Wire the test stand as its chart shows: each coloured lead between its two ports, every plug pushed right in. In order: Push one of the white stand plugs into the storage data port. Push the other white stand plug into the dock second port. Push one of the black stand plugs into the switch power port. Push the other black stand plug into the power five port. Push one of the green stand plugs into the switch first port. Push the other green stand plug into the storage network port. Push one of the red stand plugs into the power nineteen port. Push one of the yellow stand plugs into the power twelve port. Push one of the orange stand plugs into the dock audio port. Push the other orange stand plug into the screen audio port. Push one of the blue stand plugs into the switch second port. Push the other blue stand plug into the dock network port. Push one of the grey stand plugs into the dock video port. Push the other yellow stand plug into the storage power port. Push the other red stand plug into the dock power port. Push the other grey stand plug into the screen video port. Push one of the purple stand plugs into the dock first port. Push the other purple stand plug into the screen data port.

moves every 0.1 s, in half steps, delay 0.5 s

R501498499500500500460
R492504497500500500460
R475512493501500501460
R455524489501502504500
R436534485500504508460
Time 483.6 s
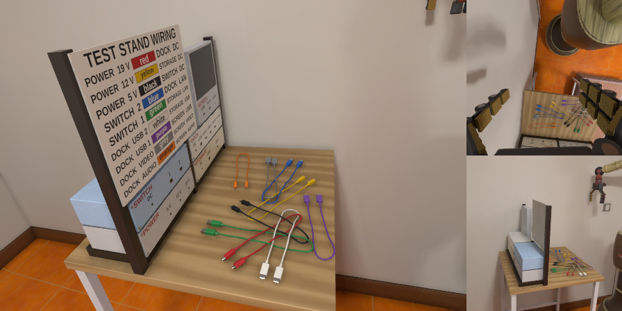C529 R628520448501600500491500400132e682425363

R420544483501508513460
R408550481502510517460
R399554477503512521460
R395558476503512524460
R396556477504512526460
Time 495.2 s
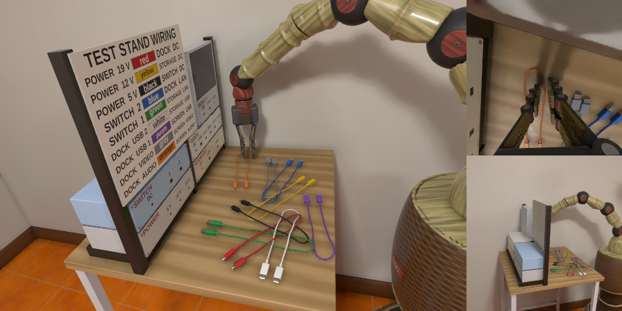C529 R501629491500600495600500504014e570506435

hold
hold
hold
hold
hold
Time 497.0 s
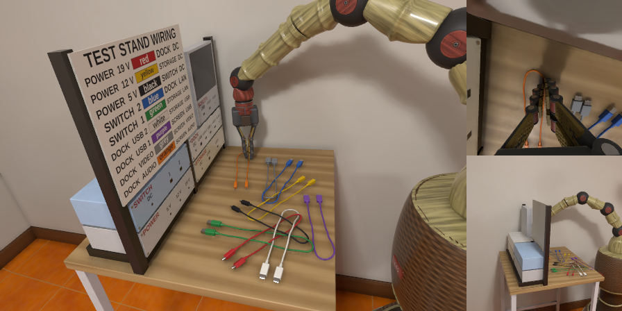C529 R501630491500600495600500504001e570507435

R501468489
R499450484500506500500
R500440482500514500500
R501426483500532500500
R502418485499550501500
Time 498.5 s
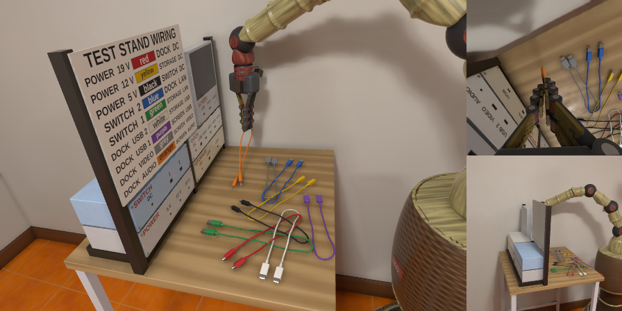C529 R502597486496600496575501434000e580491426

R528434504499564499500
R534432505500562500500
R538434506500556500500
R538438506500548500500
R537446505499530499500
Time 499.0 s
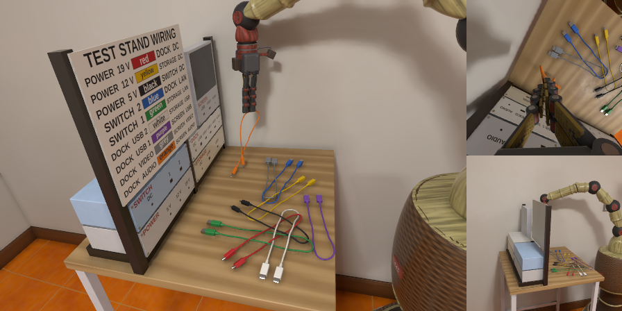C529 R506579486494600499519500402000e587483421

R532454506499514499500
R528462504
R521472503
R511484498
hold
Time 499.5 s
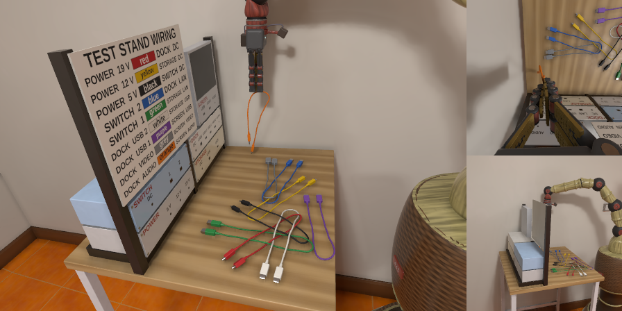C529 R515564488494600502474500403000e595477417

hold
hold
hold
hold
hold
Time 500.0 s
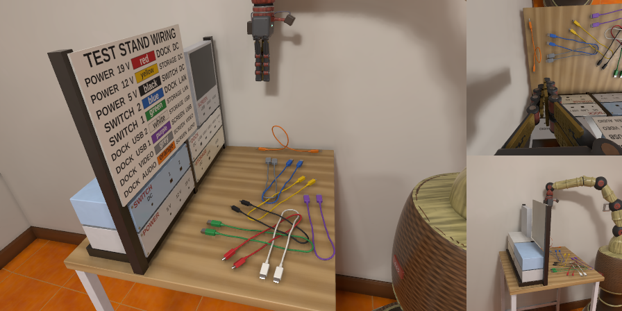C529 R519558489495600501473500404000e597476416

hold
R504508480500498500513
R508522461500492500500
R510534440501472501500
R511540428501452501500
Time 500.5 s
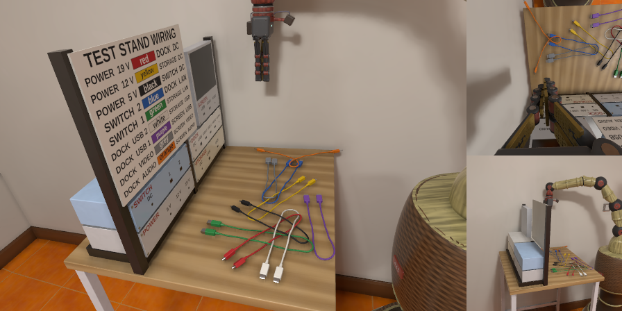C529 R519558489495600501473500404000e597476416

R513548421500434500500
R513550419500422500500
R513550421500418500500
R513546424500418500500
R511544428500418500500
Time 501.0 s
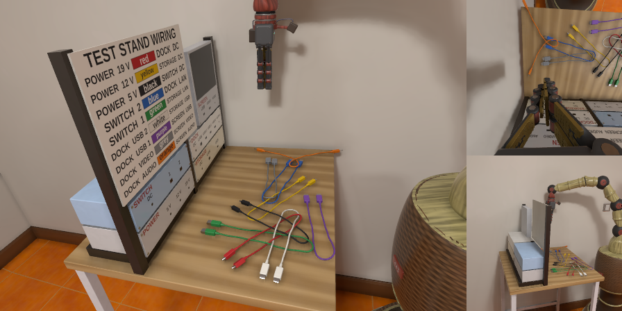C529 R520565479494600501491500400004e601473410

R510542430500416500500
R509540433500416500500
R509542433500418500500
R509542433500418500500
R512540433500418500500
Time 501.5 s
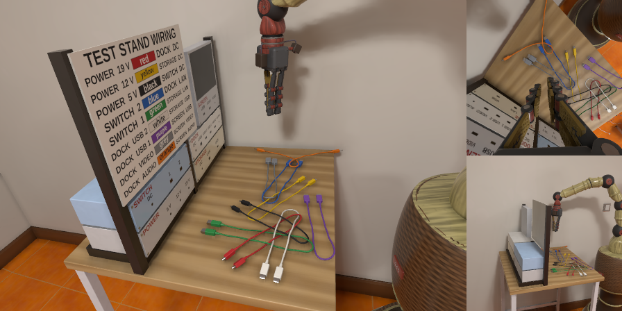C529 R523579459496600497559500420013e604471403

R509540433500416500500
R511540431499416501500
R511544428499418501500
R511546428500418500500
R511548426500418500500
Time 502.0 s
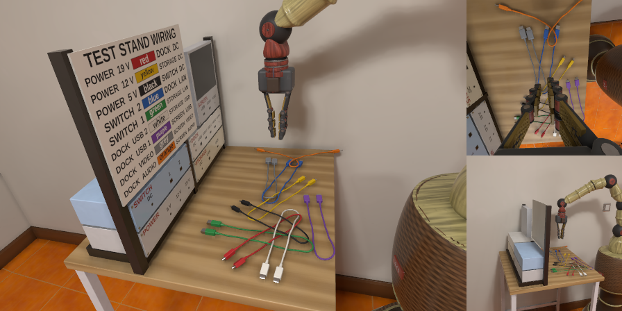C529 R525591442500600495598500482013e604472398

R510552424499422501500
R511558431499430501500
R512562441499438501500
R508564461499458501500
R504560478499476501500
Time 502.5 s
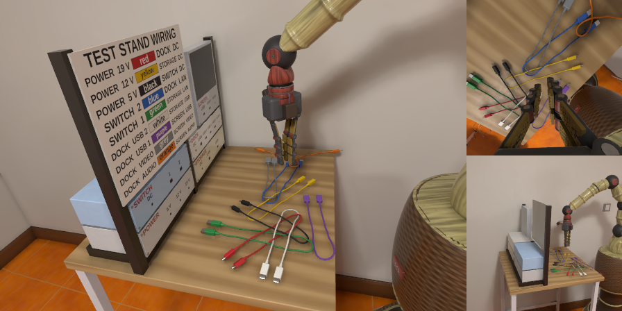C529 R527603424503600496584499554013e603473393

R503548492
R501532499
R503516500
hold
hold
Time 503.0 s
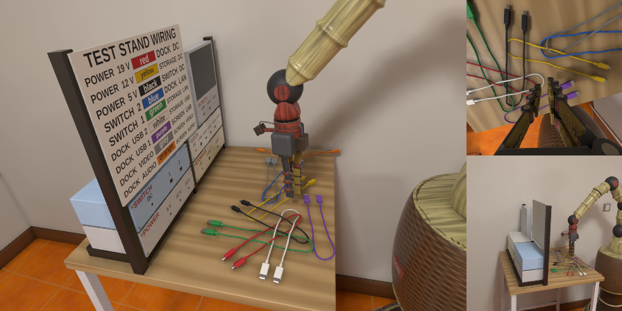C529 R528618411505600498552499585013e598475391

hold
hold
hold
R503498503
hold
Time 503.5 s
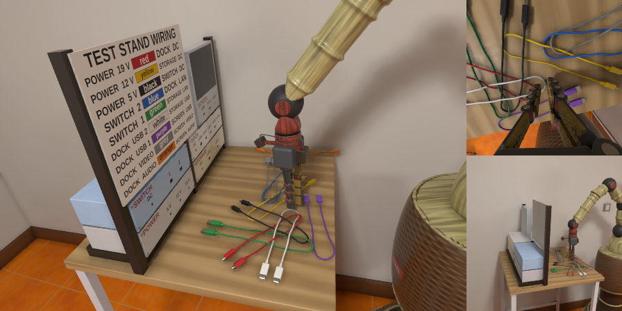C529 R529624410504600497550500587013e594478392

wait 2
R501500501
R500504500
R500508500
R500508500
R501508499
R503508500
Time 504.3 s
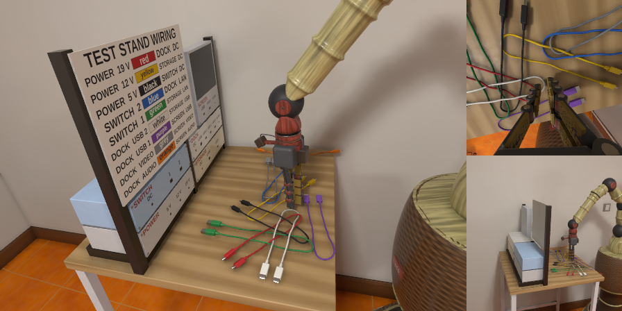C529 R529625410504600497550500586013e594478392

R503510500501500499500
R501508501
R500506500500500500500
R503504500
R503504500
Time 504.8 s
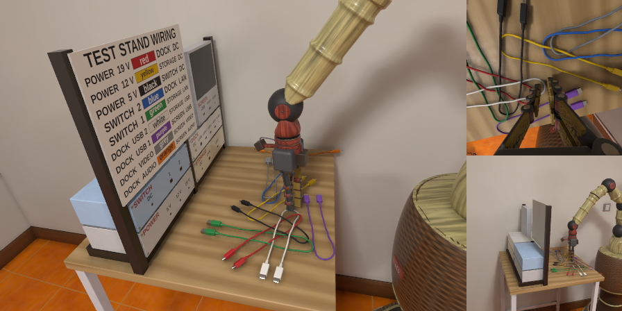C529 R528627410504600497550500586013e592480392

R503504500
R503496500
hold
hold
hold
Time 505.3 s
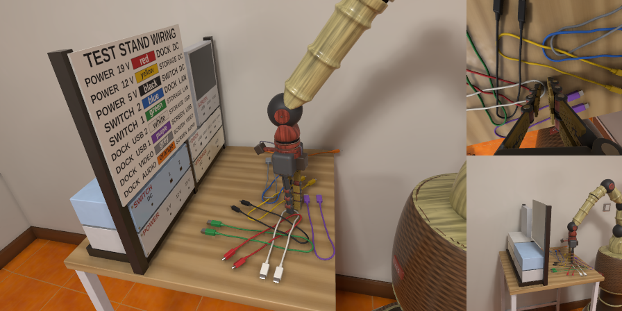C529 R528630410505600498550500586013e590481393

hold
hold
R500498500500500500487
hold
hold
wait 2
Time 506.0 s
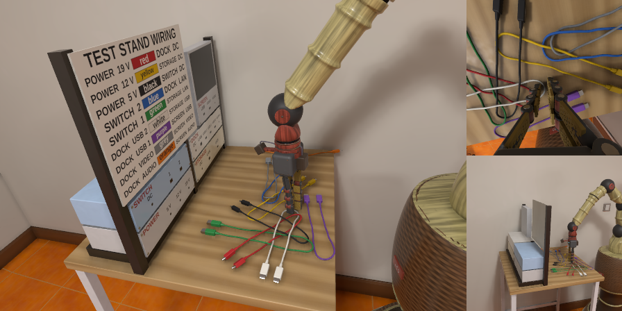C529 R528629410505600498550500586013e590480393

hold
R503496500
hold
hold
hold
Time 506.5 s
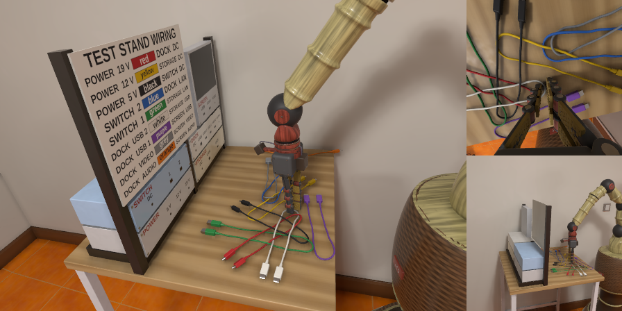C529 R528630410505600498550500586004e590481393

hold
hold
R503498500500500500510
hold
hold
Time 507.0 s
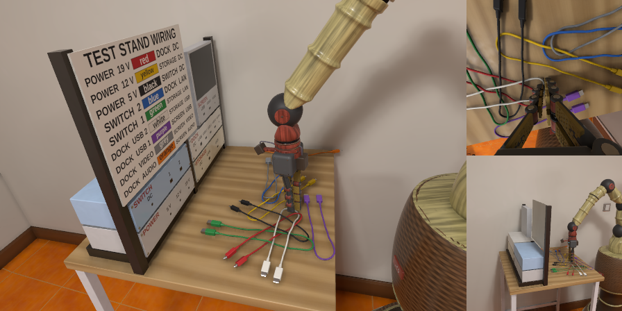C529 R528629410505600498550500586002e590480393

hold
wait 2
R501498501500500503500
R503500500504500507500
R504500499505500509488
R503500497504500507500
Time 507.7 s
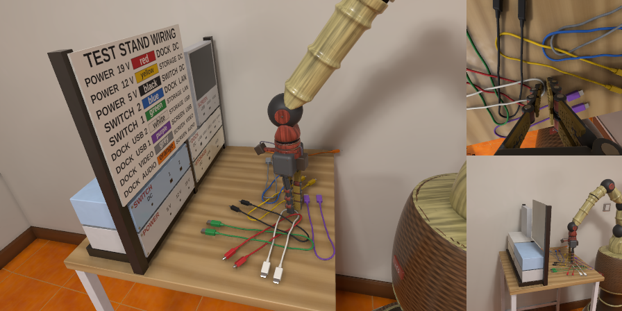C529 R528630410505600498550500586012e590480393

hold
hold
hold
hold
hold
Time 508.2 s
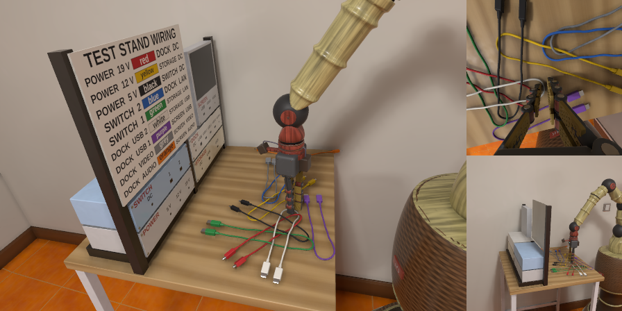C529 R529630410500600500550500587012e593480392

hold
hold
hold
hold
hold
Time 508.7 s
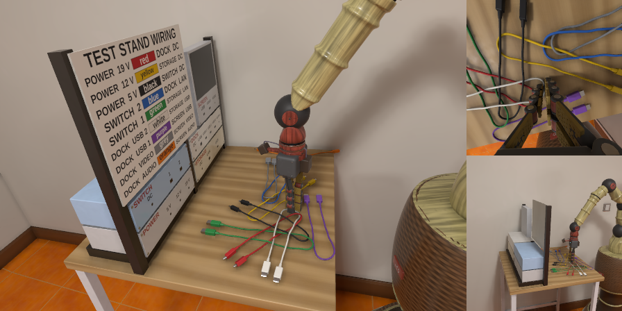C529 R529630410500600500550500586003e593480392

R504492513
R509486525
R512478538499504499500
R514474546499510499500
R515468553499514499500
R517462558500514497500
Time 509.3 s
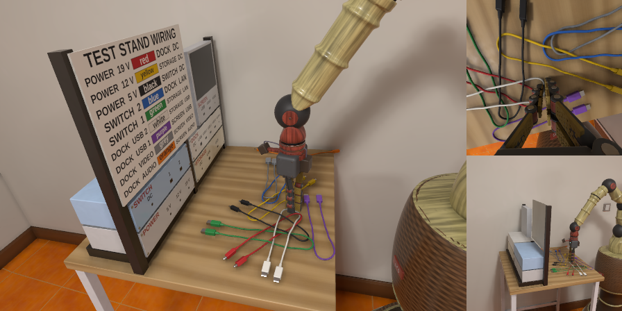C529 R529630410500600500550500586003e593480392

R516458560501514499500
R516456560501516499500
R519454558500516497500
R517452555500514497500
R514448552500512497500
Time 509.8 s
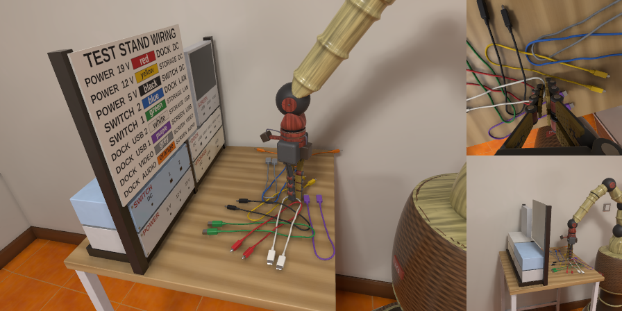C529 R532624421500600499556501583003e598477396

R513446550500512497500
R513442547499512499500
R512440543499510499500
R509438540500508497500
R509440537500508497500
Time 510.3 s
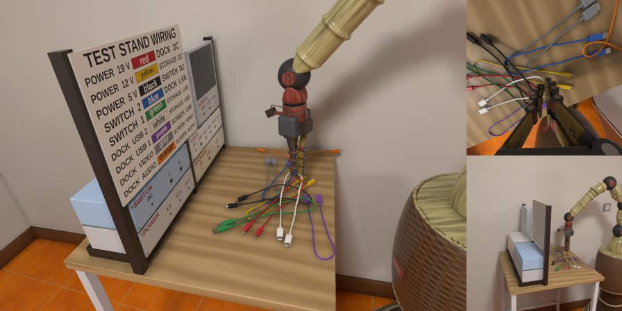C529 R536613436501600498567501574003e604474398

R508444533499508499500
R508450530499506499500
R506458524499506499500
R506466519
R504478510501502499500
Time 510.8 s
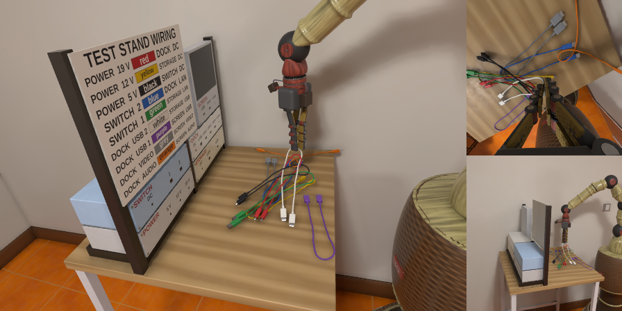C529 R538598448502600497573500568003e608471399

hold
hold
hold
hold
hold
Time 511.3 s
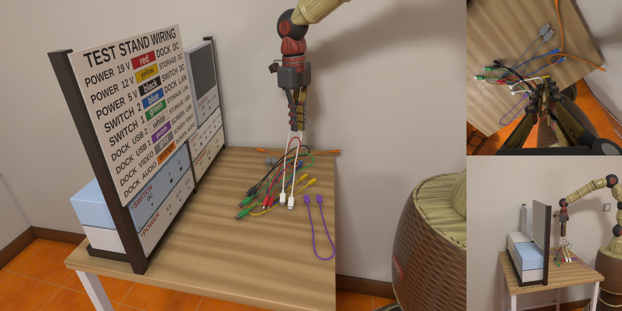C529 R539588455503600495577501564003e610470400

R504496496
hold
hold
hold
hold
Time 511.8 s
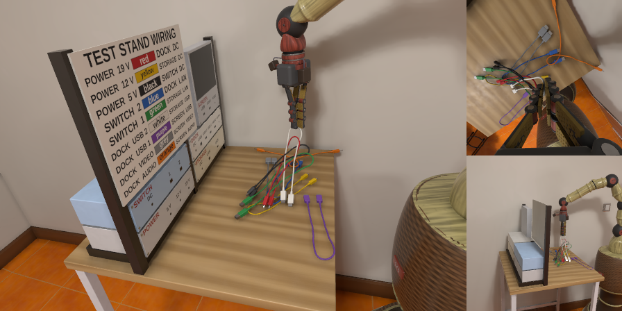C529 R539587455504600496577500564003e610470400

hold
hold
R496486490
R490474482
R482458473
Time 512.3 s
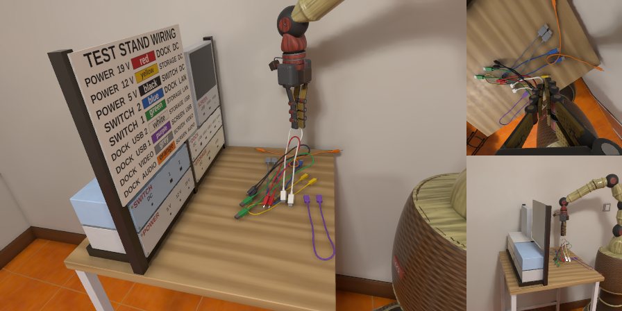C529 R540587455504600496577500564003e610470400

R477450465
R471440456
R466436447
R461432444
R460436440
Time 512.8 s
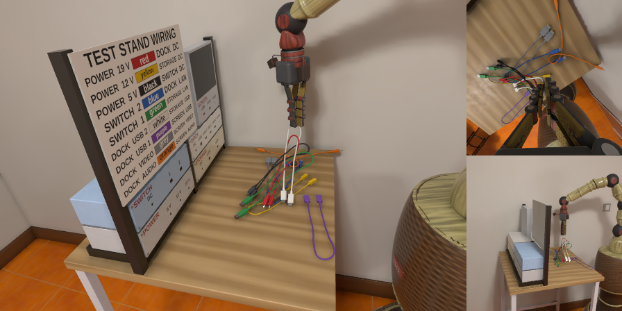C529 R538584453504600496577500564003e611470399

R457442437
R457450434
R456458430
R456464424
R456472421
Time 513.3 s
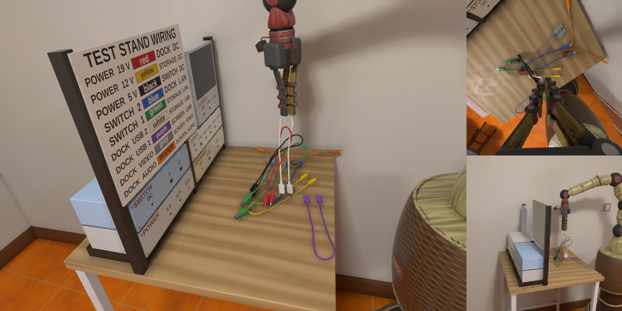C529 R528568439504600497577499564003e612467392

R456478421
R458484423
R462488424
R466490431
R472490442
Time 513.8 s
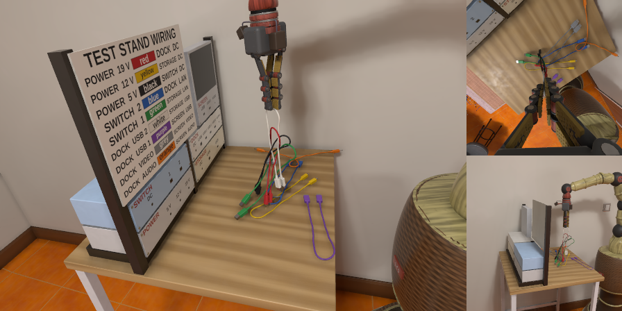C529 R516558421504600497577499564003e610467388

R477494453
R482494465
R491496481
hold
hold
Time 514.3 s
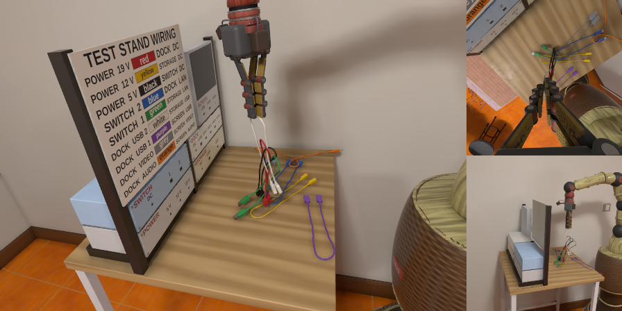C529 R505555402504600497577499564003e604467385

R503496503499500501500
hold
hold
hold
hold
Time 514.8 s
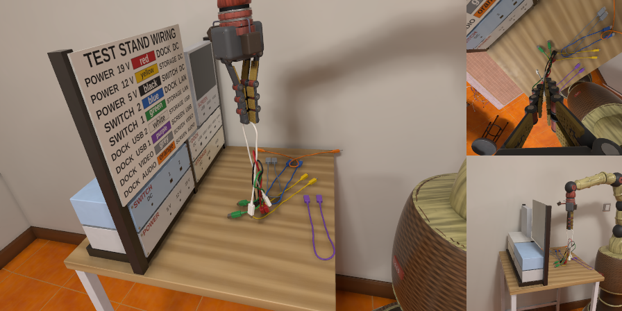C529 R502555397503600497577499564003e603468384

hold
hold
hold
hold
hold
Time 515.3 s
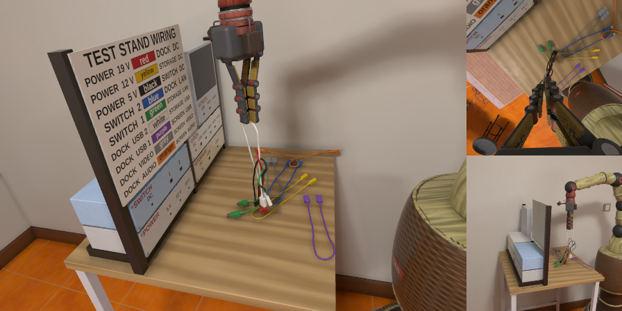C529 R502555398503600496577500564003e603468384

hold
hold
hold
R503494503
R501486507
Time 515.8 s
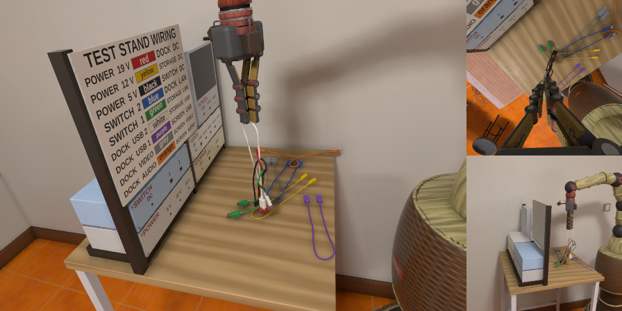C529 R502555398503600496577500564003e603468384

R499474514500502500500
R496462522500510500500
R494458529500522500500
R492464536499540499500
R489470539499556499500
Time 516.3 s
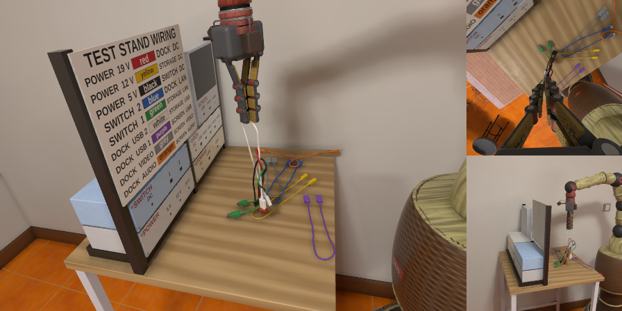C529 R502554398503600496577500564003e603468385

R486476539500566500500
R488482538500568500500
R491488535500568500500
R491490535500568500500
R490492533500568500500
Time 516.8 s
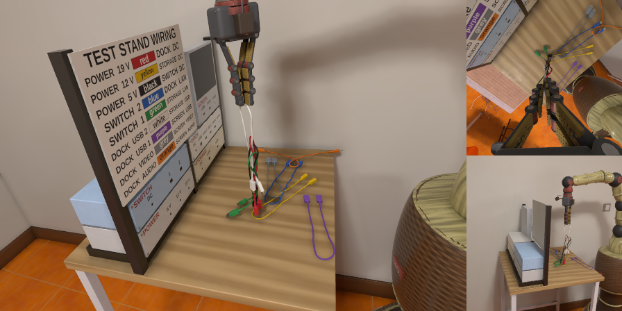C529 R500545406502600495591500541003e601468387

R488494532500568500500
R488496532500568500500
R488496532500568500500
R487498533500568500500
R488498535500566500500
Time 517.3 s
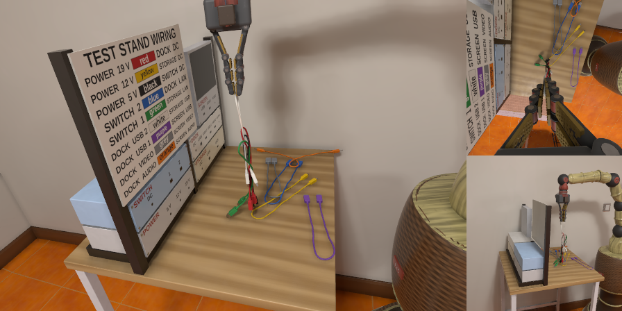C529 R496543415499600494598500480003e598469390

R488500535500564500500
R487498533500562500500
R488500532500554500500
R490500531500546500500
R490500528501538501500
